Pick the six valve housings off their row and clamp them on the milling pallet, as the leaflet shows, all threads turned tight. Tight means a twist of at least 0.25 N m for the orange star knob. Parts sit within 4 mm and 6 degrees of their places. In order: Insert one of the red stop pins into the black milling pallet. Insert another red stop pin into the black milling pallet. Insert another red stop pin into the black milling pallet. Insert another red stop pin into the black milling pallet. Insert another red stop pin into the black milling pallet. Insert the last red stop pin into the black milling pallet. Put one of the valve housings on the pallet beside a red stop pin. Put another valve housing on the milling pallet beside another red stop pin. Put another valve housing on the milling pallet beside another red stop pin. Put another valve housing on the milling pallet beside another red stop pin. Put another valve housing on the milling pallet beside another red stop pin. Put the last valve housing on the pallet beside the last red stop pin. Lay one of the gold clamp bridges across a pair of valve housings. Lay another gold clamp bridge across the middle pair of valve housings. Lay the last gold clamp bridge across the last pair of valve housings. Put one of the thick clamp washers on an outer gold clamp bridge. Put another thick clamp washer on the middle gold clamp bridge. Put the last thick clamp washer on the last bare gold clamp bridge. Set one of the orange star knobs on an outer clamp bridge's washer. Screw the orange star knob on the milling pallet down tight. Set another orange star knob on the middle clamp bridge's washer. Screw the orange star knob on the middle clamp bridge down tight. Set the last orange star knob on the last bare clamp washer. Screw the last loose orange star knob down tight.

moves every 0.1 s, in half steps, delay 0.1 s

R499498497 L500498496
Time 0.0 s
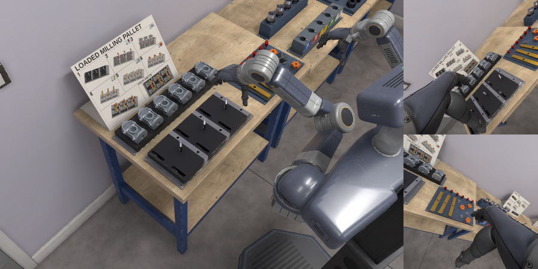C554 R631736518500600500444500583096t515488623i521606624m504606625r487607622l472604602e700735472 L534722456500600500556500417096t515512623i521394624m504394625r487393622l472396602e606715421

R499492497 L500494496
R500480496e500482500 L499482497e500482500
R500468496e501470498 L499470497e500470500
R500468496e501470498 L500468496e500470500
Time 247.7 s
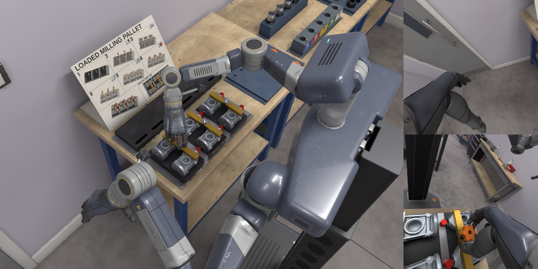C554 R490777446500600499526499403043t515517624i524576625m506576625r490540566l478539560e551719494 L447736354507599487596490475096t515512623i521394624m504394625r487393622l472396602e504718293

R502498501502390501500
R502496501502422501500
R504498502504466500500
hold
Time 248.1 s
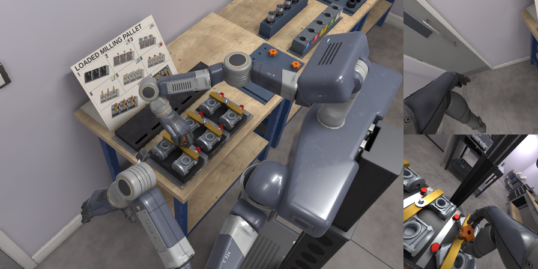C554 R490777446500600498584499445043t515517624i524576625m506576625r490540566l478539560e538717474 L447736354507599487596490476096t515512623i521394624m504394625r487393622l472396602e504718293

hold
hold
R503498499
Rt500505500i500496500m501495500
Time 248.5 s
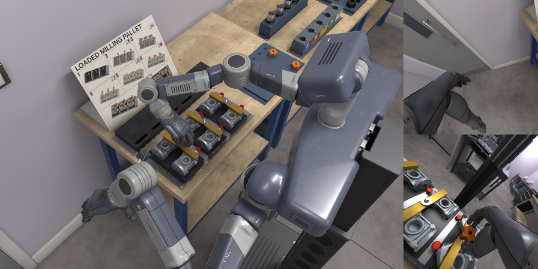C554 R490777446500600500586500448043t515517624i524576625m506576625r490540566l478539560e537717473 L447736354507599487596490475096t515512623i521394624m504394625r487393622l472396602e504718293

hold
Rt500505500i500496500m500495500
Rt500504500i500496500m500495500
Rt500504500i500496500m500498500
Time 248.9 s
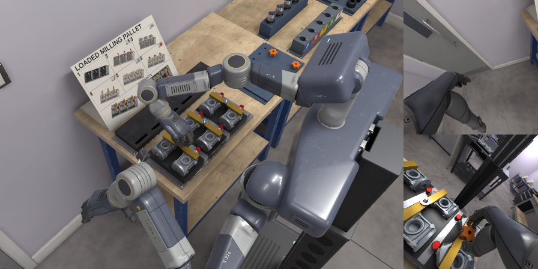C554 R490777446500600500586500448035t515522624i524572625m507571625r490540566l478539560e537716473 L447736354507599487596490476096t515512623i521394624m504394625r487393622l472396602e504718293

Rt500499500i500496500m500501500
R502500501500514500500t500504499i500499500m500497499
R502500501499554502500t501512497i499496499m500493498r500500498l501501498e524500550
R504500502499592502500t501516496i499494498m500491497r500500497
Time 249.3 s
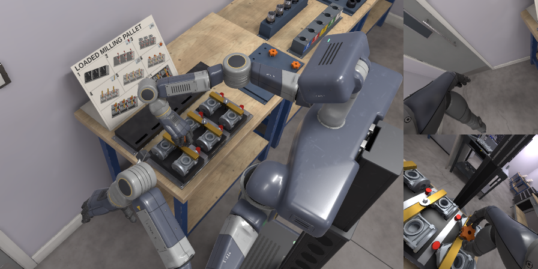C554 R490777446500600501583500445032t515523624i524570625m506571625r490540566l478539560e538717474 L447736354507599487596490476096t515512623i521394624m504394625r487393622l472396602e504718293

R505498504500608500500t502516496i498492498r500500497l501500497
R506498502498612499500t503517496i499491498m499492497r500500497l501500497e581512596
R504498502499612502500t504519495i498490498m499490497r500500497e586498587
R504498500499612502500r500500497l500500498
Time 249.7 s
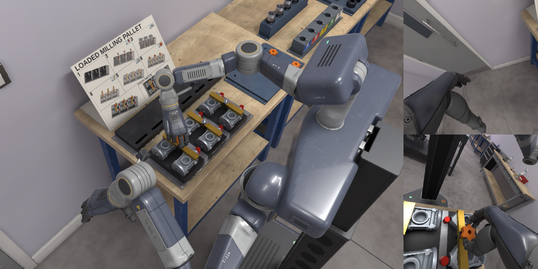C554 R489777446500600501524501403029t514525624i524570625m506569625r490540562l479539556e551718494 L447736354507599487596490476096t515512623i521394624m504394625r487393622l472396602e503718293

R504498500499610502500r500500497l500500498e577470559
R504498500499602502500m500491497l500500498e554436536
R503498499499584502500r500501497l500501498e531422518
R503498499499566502500e511422500
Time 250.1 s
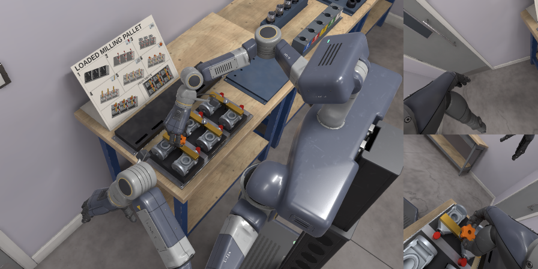C554 R490777446501600501446501416029t515525624i523570625m506568625r490540559l479539554e567711507 L447736354507599487596490476096t515512623i521394624m504394625r487393622l472396602e504718293

R503498499499558502500t503516496i499491498m500493498l500501498e495412482
R503500499499556502500t502514497i499493498m500494498r500501499
R503498499500550500500t502513497m500495498l500501499
R503498499498546499500t502514497r499502499e479444463
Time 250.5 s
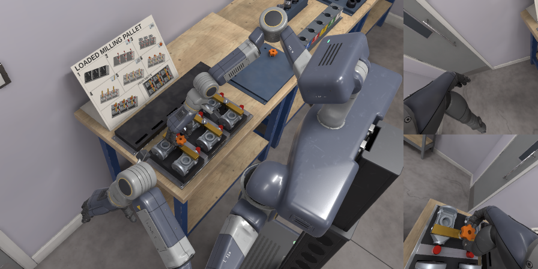C554 R490778446500600501414500449029t515525624i523570625m506568625r490541557l478541551e567691503 L447736354507599487596490476096t515512623i521394624m504394625r487393622l472396602e504718293

R503500499498546499500e488486486
R504498500499546502500t503516496i499492498m500494498e491516500
R503498499500554500500t503518495i499491498m500492497
R503498499500570500500t504520495i499490498m500491497
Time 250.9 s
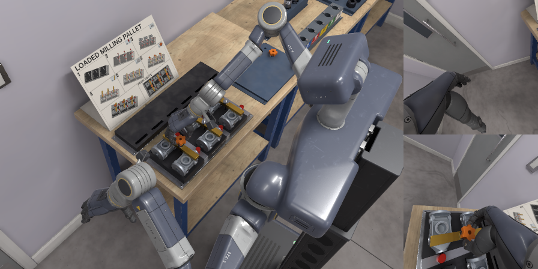C554 R490778446500600500402500480029t514525624i523570625m506568625r490542556l478541551e564685499 L447736354507599487596490476096t515512623i521394624m504394625r487393622l472396602e504718293

R501498498499584502500e455522472
R501498498501596503500
R500498500500606500500e431520438
R500498500500612500500
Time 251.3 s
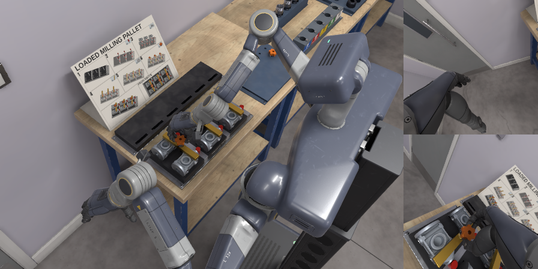C554 R490778446500600500408500539029t514525624i524569625m506568625r490543556l478541551e555690493 L447736354507599487596490476096t515512623i521394624m504394625r487393622l472396602e504718293

R500498500502614501500e433534423
R500498500501612498500e443534425
R502498501501608498500
R502498501501576498500
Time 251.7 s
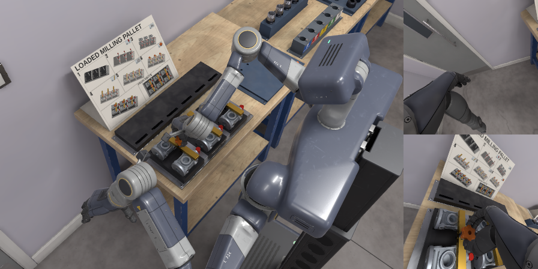C554 R490778446500600500467500594029t513524624i524569625m506568625r490543556l478541551e541696478 L447736354507599487596490476096t515512623i521394624m504394625r487393622l472396602e504718294

hold
R504498502500506500500
R504498502500502500500t507520494
hold
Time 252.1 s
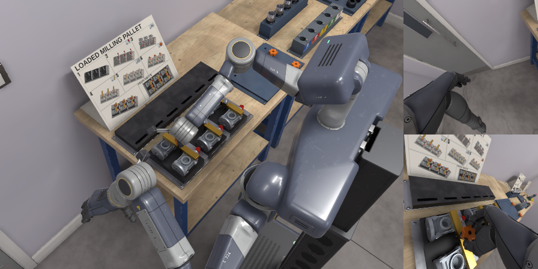C554 R490778446500600500499500600029t513525624i524569625m506568625r490543556l478541551e538700473 L447736354507599487596490476096t515512623i521394624m504394625r487393622l472396602e503718294

Rt505518496i499492498m500493498
Rt501507499i499496499m500497499
Rt499499500i500501500m500501500
Rt499498500i500502500m500502500
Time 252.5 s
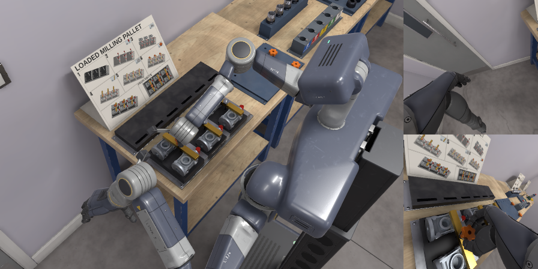C554 R490778446500600501500499600030t514524624i523570625m506569625r490543556l478541551e538700473 L447736354507599487596490476096t515512623i521394624m504394625r487393622l472396602e503718294

R502500501498498499500t500497500i500503500m500503500
R502500501498464499500t501497500i500504500m500504500e511482516
R504500502500420500500t501495500m500505500r500500503l500500502
R506498502500396500500t501497500i500502500r500499504l500499503e542464559
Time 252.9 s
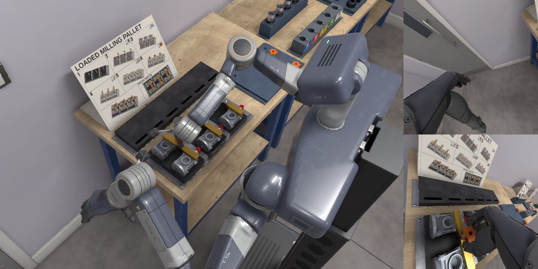C554 R489778446500600500480500598038t513520624i524574625m506573625r490543556l478542551e539698475 L447736354507599487596490476096t515512623i521394624m504394625r487393622l472396602e503718294

R506498501500390500500t501498500i500501500r500498507l501497504
R506498501500388500500i500501500l501498505e563470571
R504500500500390500500m501500500r500501503l500500503
R504500502500396500500r500500502l500501503e569482562
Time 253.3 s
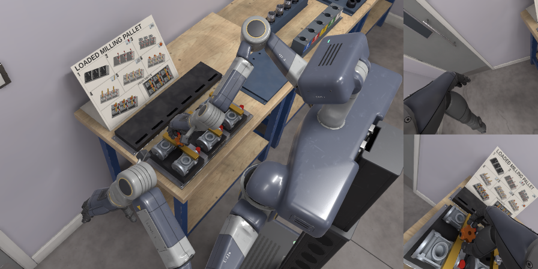C554 R490778446500600501414500552043t514518624i524575625m506576625r490541563l479539557e550691489 L447736354507599487596490476096t515512623i521394624m504394625r487393622l472396602e504718293

R503500499498404499500r500500502l500500502
R503498499498416499500e542476525
R502498501497434501500r500499501e524470506
R501496503499450502500l501500501
